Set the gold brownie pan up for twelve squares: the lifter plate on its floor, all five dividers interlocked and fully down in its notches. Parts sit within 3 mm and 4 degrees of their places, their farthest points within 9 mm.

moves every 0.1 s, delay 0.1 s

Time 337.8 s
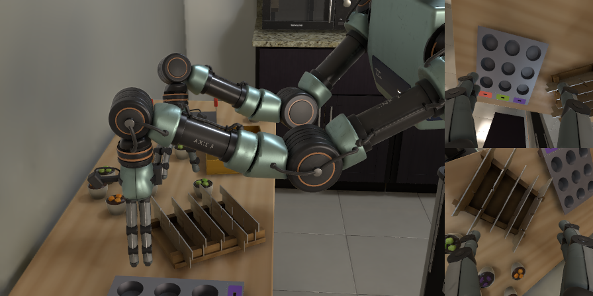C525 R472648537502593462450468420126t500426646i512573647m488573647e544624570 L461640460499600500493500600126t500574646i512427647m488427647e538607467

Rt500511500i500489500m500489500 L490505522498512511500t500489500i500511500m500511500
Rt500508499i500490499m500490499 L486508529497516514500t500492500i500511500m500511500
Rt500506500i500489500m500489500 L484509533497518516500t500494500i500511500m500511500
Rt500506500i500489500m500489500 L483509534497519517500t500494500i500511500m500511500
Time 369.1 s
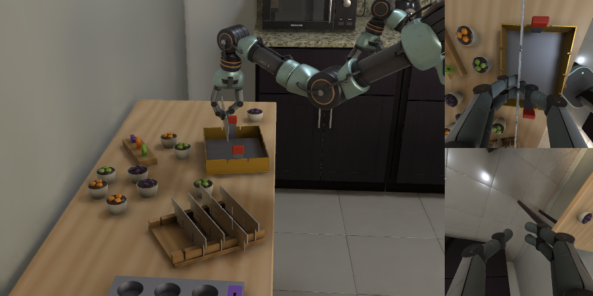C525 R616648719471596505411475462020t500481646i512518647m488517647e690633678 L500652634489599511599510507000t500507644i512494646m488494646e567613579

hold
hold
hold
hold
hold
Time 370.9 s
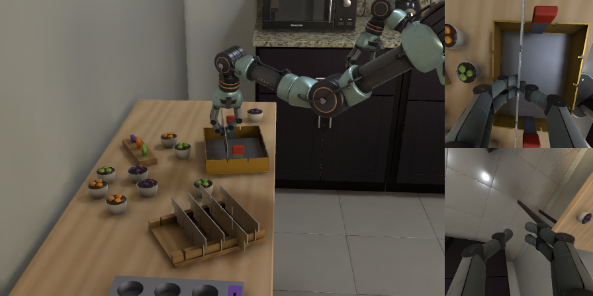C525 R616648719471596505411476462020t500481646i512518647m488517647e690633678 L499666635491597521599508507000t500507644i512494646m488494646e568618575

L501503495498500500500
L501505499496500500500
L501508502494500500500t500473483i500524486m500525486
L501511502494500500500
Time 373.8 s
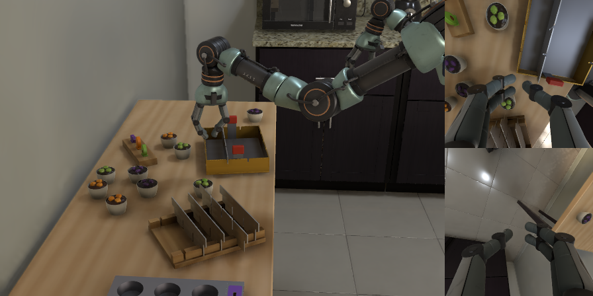C525 R616648719471596505411475462020t500481646i512518647m488517647e690633678 L487654599493600503598506520010t500514646i512487646m488487647e558616557

L497497443495494499500
L500497443495494499500
L504497442496493499500
L507497443496493498500
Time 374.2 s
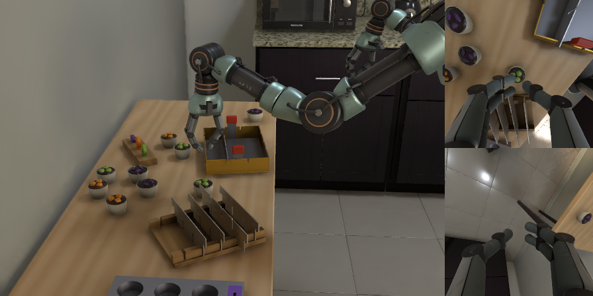C525 R616648719471596505411475462020t500481646i512518647m488517647e690633678 L486653575494600496596507529010t500514646i512487646m488487647e557618539

L510496443496494498500
L513496444496494499500
L516496446496494499500
L517497449496494499500
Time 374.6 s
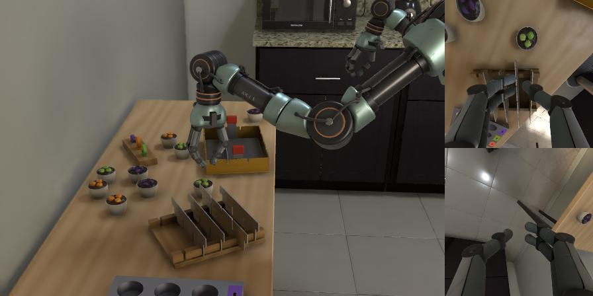C525 R616648718471596505411475462020t500481646i512518647m488517647e690633678 L490651552496599490593507537010t500514646i512487646m488487647e559616518

L514501461497495499500
L509505477498497499500
L504504490
L502501498
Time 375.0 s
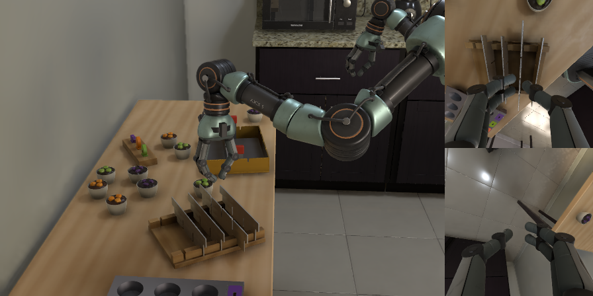C525 R616648718471596505411476462020t500481646i512518647m488517647e690633678 L494652538498599486590508542010t500514646i512487646m488487647e562612506

hold
hold
hold
hold
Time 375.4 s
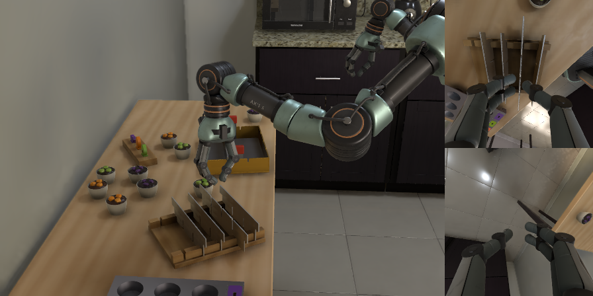C525 R616648719471596505411476462020t500481646i512518647m488517647e690633678 L494653537499599485590507542010t500514646i512487646m488487647e562612505

hold
L502499500
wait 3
L503506495
L505514491
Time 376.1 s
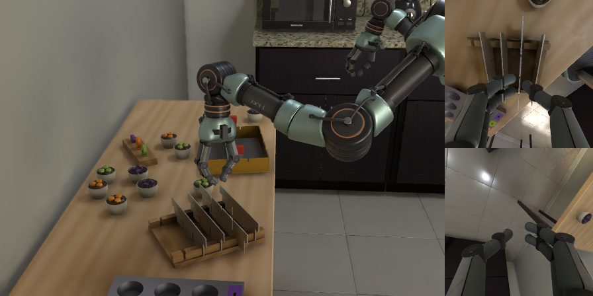C525 R616648718471596505411476462020t500481646i512518647m488517647e690633678 L495653537499599485590507542010t500514646i512487646m488487647e562612505

L508523487501500500500
L508527486
L506530490
L504528496
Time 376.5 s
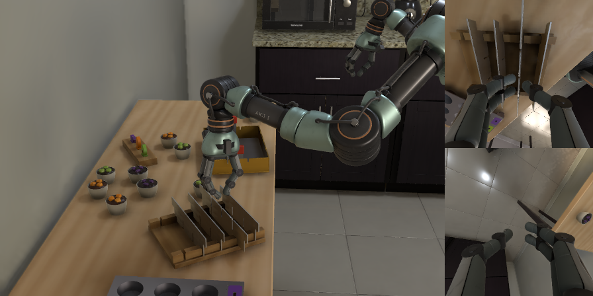C525 R616648718471596505411476462020t500481646i512518647m488517647e690633678 L497663532499599486590507542010t500514646i512487646m488487647e567613499

L502523500
L501518500
L501509500500500500500
hold
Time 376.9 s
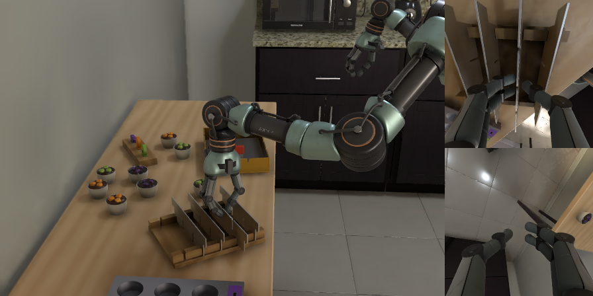C525 R616648719472596505411476462020t500481646i512518647m488517647e690633678 L497673532499599486590507542010t500514646i512487646m488487647e568616501

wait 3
L501499500
hold
L501499501
hold
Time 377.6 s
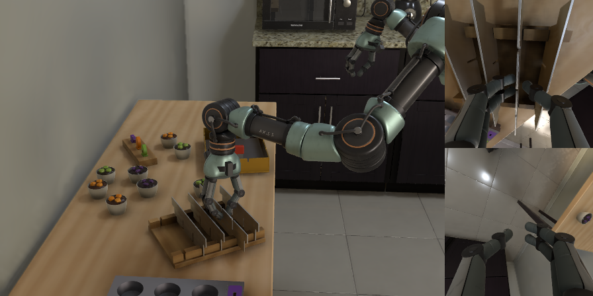C525 R616648719471596505411476462020t500481646i512518647m488517647e690633678 L497673532499599486590507542010t500514646i512487646m488487647e568616502

L501499500
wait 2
Lt500495500i500505500m500505500
hold
Lt500494500i500505500m500505500
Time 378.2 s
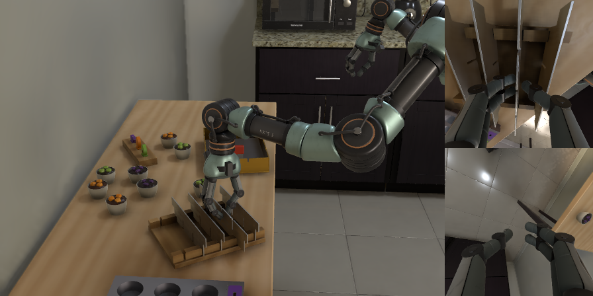C525 R616648718471596505411476462020t500481646i512518647m488517647e690633678 L497673532499599486590507542004t500511646i512490647m488490647e568616502

Lt500494500i500505500m500505500
L501493500t500499500i500502500m500502500
L501483499t500489494i500509496m500509496
L501469499t500477486i500517491m500518490
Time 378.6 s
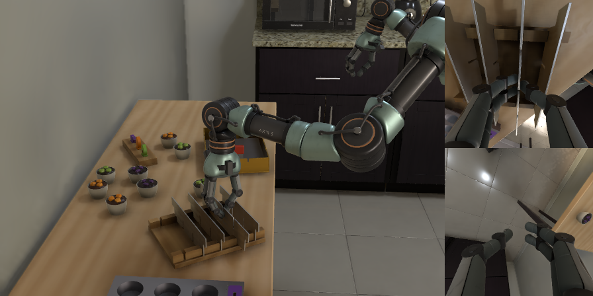C525 R616648719471596505411476462020t500481646i512518647m488517647e690633678 L497670532499599486590507542000t500508646i512492647m488493647e568615501

L501454500t500470479i500523486m500524486
L497452509500501500500t500472481
L490460523500502500500t500472481i500523487
L482474538500503500500m500524487
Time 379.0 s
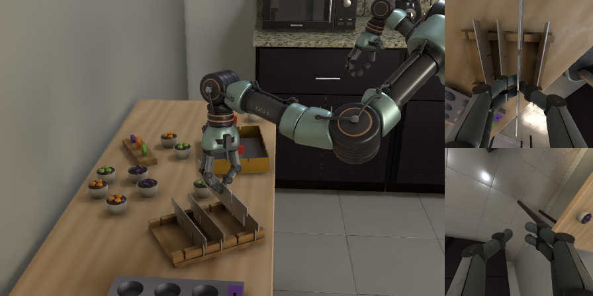C525 R616648718471596506411476462020t500481646i512518647m488517647e690633678 L495653536498599486591507541000t500506644i512493646m488493646e563611503

L478488548500504500500
L478497553499505500500
L480499555499506501500
L485498555499506501500
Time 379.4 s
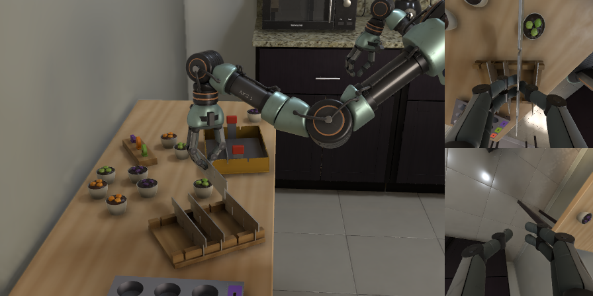C525 R616648719472596505411476462020t500481646i512518647m488517647e689633678 L487650554498599486593506536000t500506644i512493646m488494646e557615525

L489498555500506502500
L493499557500506502500
L497499558500506501500
L502499558500506501500
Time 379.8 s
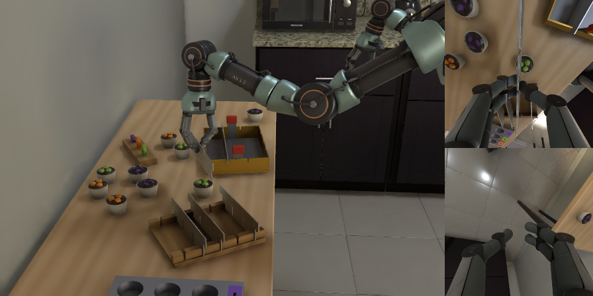C525 R616648718471596505411476462020t500481646i512518647m488517647e690633678 L482650581496599486596508527000t500506644i512493646m488494646e554611555

L508499556500505501500
L514499556500506501500
L519498554500506501500
L524498552500506501500
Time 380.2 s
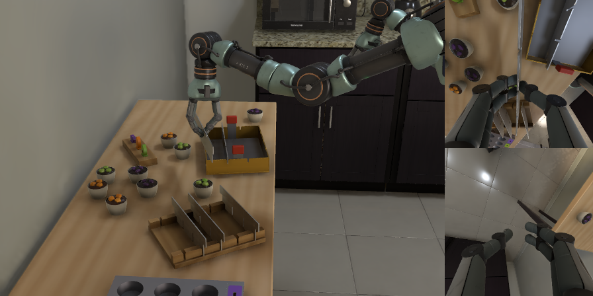C525 R616648719471596505411476462020t500481646i512518647m488517647e690633678 L487650605494599486598509518000t500506644i512493646m488494646e557606572

L528499550501505501500
L531499548501505501500
L535499546500505501500
L538499544500505500500
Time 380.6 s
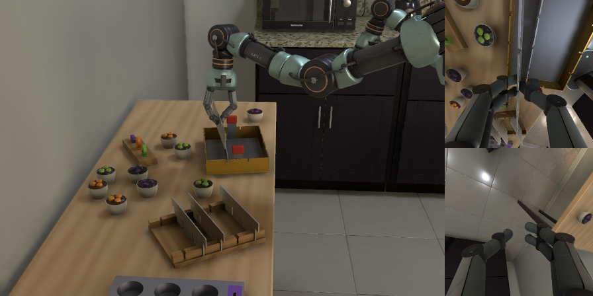C525 R616648719471596505411476462020t500481646i512518647m488517647e690633678 L499650626491599487599510511000t500506644i512493646m488494646e565606584

L539499541500505500500
L534501534500504500500
L524505522500502500500
L512506510501501500500
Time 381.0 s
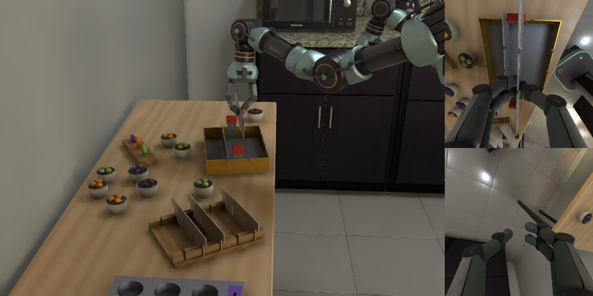C525 R616648719471596505411475462020t500481646i512518647m488517647e690633678 L513651641491599487599510505000t500506644i512493646m488494646e574606592

L504503502501501500500
L501500499
hold
hold
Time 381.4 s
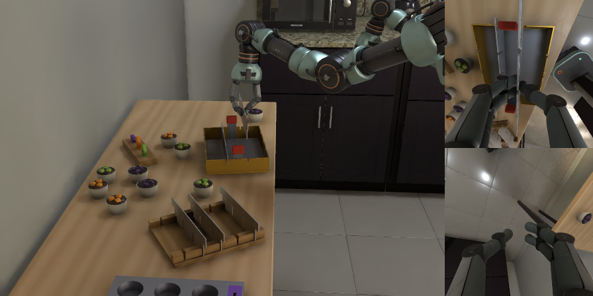C525 R616648719471596505411475462020t500481646i512518647m488517647e690633678 L514652642490599488599510505000t500506644i512493646m488494646e575607592

hold
hold
L500499496
hold
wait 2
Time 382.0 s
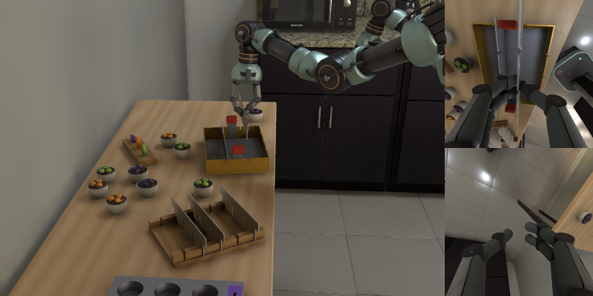C525 R616648719471596505411475462020t500481646i512518647m488517647e690633678 L514652641491599488599510505000t500506644i512493646m488494646e575607592

L502509493502500500500
L502519487505500500500
L502524484506500500500
L501521486506500500500t500473483m500524486
